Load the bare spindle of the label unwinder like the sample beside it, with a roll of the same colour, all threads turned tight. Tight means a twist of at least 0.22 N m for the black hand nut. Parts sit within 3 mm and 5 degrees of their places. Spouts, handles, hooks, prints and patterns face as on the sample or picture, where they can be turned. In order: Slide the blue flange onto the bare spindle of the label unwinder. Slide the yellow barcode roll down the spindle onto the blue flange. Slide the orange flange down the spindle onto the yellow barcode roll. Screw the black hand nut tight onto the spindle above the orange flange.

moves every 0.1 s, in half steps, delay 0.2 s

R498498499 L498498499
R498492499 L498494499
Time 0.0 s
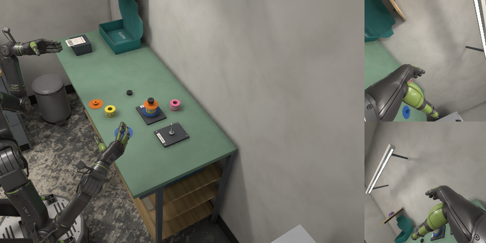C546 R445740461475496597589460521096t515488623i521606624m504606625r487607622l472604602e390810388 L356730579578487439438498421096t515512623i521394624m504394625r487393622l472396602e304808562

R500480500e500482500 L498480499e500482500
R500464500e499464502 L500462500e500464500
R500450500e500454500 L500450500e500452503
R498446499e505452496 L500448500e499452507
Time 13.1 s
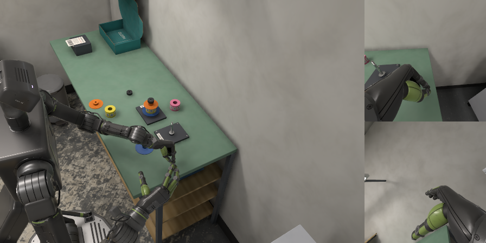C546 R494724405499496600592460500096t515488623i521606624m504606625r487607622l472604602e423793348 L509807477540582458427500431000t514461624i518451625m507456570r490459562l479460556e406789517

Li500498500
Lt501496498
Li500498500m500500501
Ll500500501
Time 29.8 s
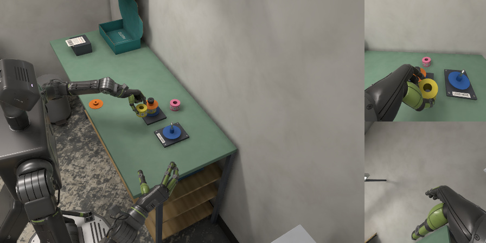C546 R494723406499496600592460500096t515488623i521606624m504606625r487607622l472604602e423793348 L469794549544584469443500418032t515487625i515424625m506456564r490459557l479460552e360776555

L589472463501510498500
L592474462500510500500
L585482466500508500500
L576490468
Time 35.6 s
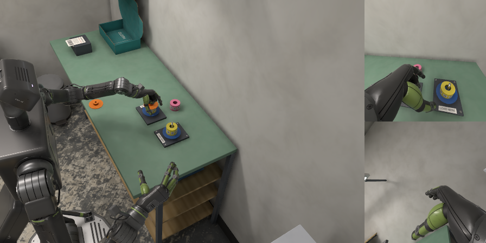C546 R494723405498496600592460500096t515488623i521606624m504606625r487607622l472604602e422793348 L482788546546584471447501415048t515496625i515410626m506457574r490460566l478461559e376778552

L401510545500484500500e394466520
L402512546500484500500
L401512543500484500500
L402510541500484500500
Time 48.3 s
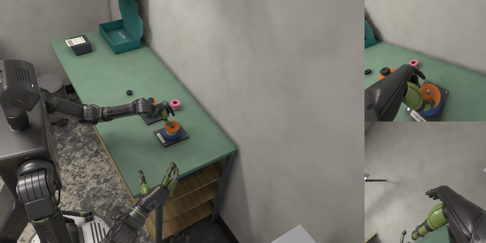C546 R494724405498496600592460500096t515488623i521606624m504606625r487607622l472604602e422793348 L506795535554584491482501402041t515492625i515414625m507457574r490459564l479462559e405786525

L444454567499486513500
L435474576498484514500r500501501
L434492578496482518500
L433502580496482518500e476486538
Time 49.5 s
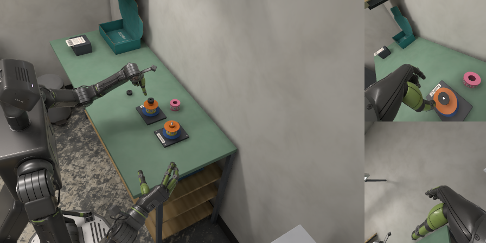C546 R494724405498496600592460500096t515488623i521606624m504606625r487607622l472604602e422793348 L467787582524597500520495402042t515492624i515414625m507457574r490460566l478461560e394776546

L437520577497482516500e477480527
L438526575497482516500
L440540569499482517500
L449554560500484515500
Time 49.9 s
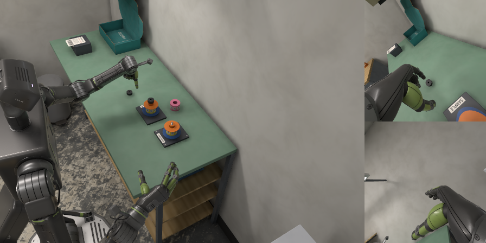C546 R494724406498496600592460500096t515488623i521606624m504606625r487607622l472604602e423793348 L453791599511599500533496406042t515492624i515414625m507457574r490460566l478461560e389772552

L465568539500488511500
L479572521499492508500
L492556507500496504500
L497534501
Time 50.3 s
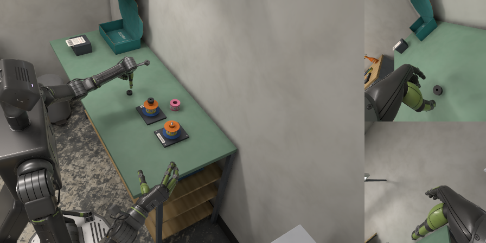C546 R494723406499496600591460500096t515488623i521606624m504606625r487607622l472604602e423793348 L443804611501600499543499410042t515492624i515414625m507457574r490460566l478461560e386772553

L499516497
L499504497
hold
hold
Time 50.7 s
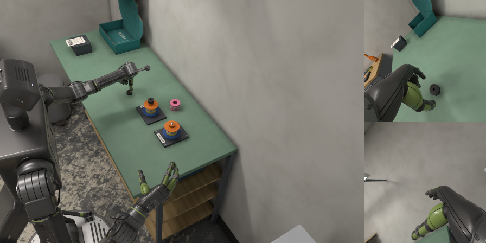C546 R494723406498496600592460500096t515488623i521606624m504606625r487607622l472604602e423793348 L442811612500600500544500410042t515492624i515414625m507457574r490460566l478461560e387774552

hold
hold
L499498497
L500498496
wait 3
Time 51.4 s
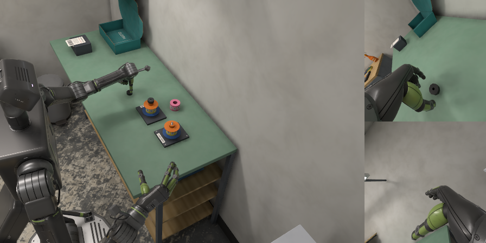C546 R494723406498496600592460500096t515488623i521606624m504606625r487607622l472604602e423793348 L443811611500600500544500410042t515492624i515414625m507457574r490460566l478461560e387774552

L499508502t500496500i500505500
L500520504
L501530503i500505500
L501534503t500496500i500505500
L499532502i500505500
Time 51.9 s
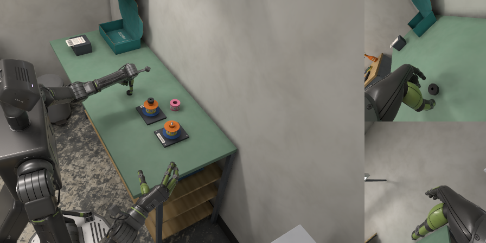C546 R494723406498496600592460500096t515488623i521606624m504606625r487607622l472604602e423793348 L443813612500600500544500410038t515490625i515417625m507457574r490460566l478461560e387774551

L498524499t500497500i500505500
Lt500496500i500505500
L498502499t500496500i500505500
L498498499t500496500i500505500
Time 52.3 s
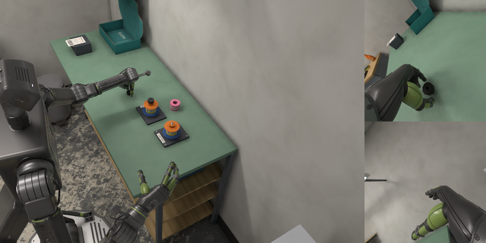C546 R494723406498496600592460500096t515488623i521606624m504606625r487607622l472604602e423793348 L443820612500600500544500410031t515486624i515423625m507457574r490460566l478461560e388776550

Lt500496500i500505500
Lt500496500i500505500
Lt500495500i500505500
Lt500495500i500505500
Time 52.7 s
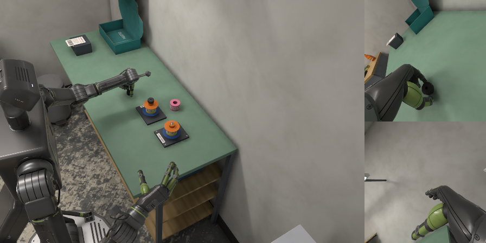C546 R494723406498496600592460500096t515488623i521606624m504606625r487607622l472604602e423793348 L443821612500600500544500410023t515481625i515429625m507457574r490460566l478461560e388776550

Lt500497499i500503499
L498494499t500491498i501509498m500500499r500499498l500500499
L498484499t501485497i502515496m500500497r500500497l501500497
L498468499t501483496i503517495r500500497
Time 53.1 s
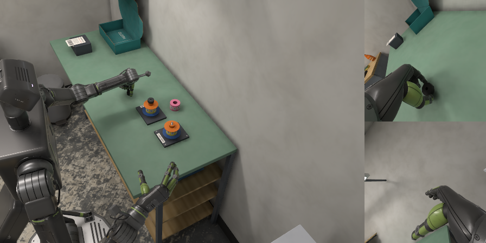C546 R494723406498496600592460500096t515488623i521606624m504606625r487607622l472604602e423793348 L443821612500600500544500410019t516479625i515432626m507457574r490460566l478461560e388776550

L498446499t501482496i503517495m500500497r500500497l501499497
L498428499i502517495m500500497r500500497
L500422500m500500497r500500497l500500498e502474516
L498428499m500500497r500500497l500500498e501472518
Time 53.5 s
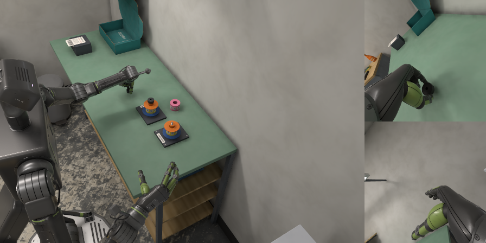C546 R494723406498496600592460500096t515488623i521606624m504606625r487607622l472604602e423793348 L443815612500600500544500410017t516477624i516434625m507457571r490460563l479460556e388775551

L499444497
L498462499m500500497r500499497l500499498
L500482500
L498494499m500500497l500499498
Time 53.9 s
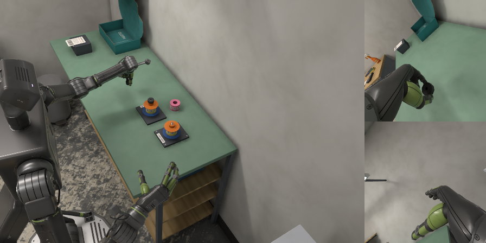C546 R494723406498496600591460500096t515488623i521606624m504606625r487607622l472604602e423793348 L443800612500600500544500410017t516477624i515434625m507456567r490460559l479460554e388769554

hold
Lm500499498r500499499
B501500499
B504499490
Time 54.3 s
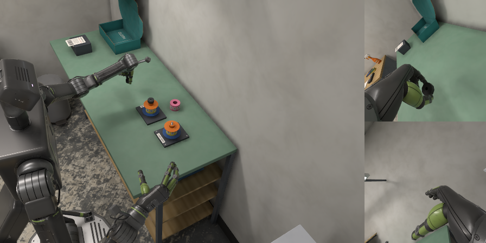C546 R494723406498496600592460500096t515488623i521606624m504606625r487607622l472604602e423793348 L443798612500600500544500410017t516477624i515434625m507456564r490459557l478459552e388769555

Lr499499499 B510495473
B515491456
B520489444
B522488438
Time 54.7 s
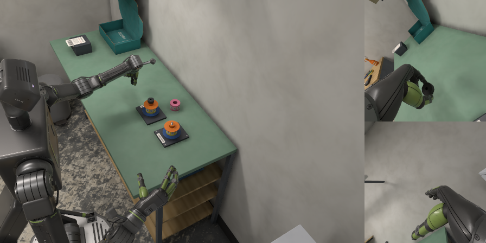C546 R494723400504496600591459495096t515488623i521606624m504606625r487607622l472604602e422793346 L455798608501600500540499408018t516477624i515434625m507455563r490458556l478458551e395769554

B522488439
B518490448
B513493462
B507496480
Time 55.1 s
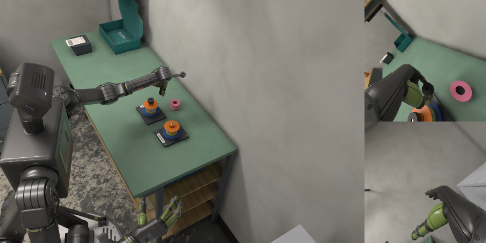C546 R498724375522496598589460479096t515488623i521606624m504606625r487607622l472604602e415793337 L496798588500600500522500403018t516477624i515434625m507455563r490458556l478458551e425769546

hold
hold
hold
hold
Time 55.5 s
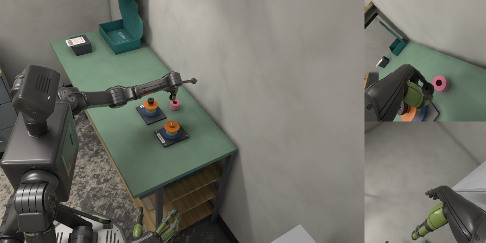C546 R496723368527496596588460474096t515488623i521606624m504606625r487607622l472604602e411793333 L506798580500600500517500402018t516477624i515434625m507455563r490458556l478458551e437769541

hold
hold
hold
hold
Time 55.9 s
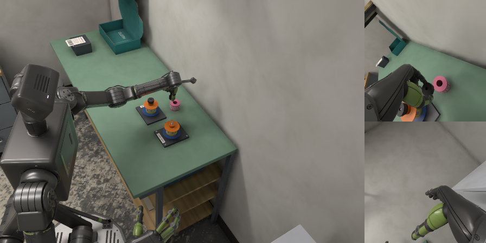C546 R496724368527496596588460474096t515488623i521606624m504606625r487607622l472604602e412793333 L506798581500600500517500402018t516477624i515434625m507455563r490458556l478458551e437769541

hold
L498496498
L498494484500498500500
L500490470500496500500
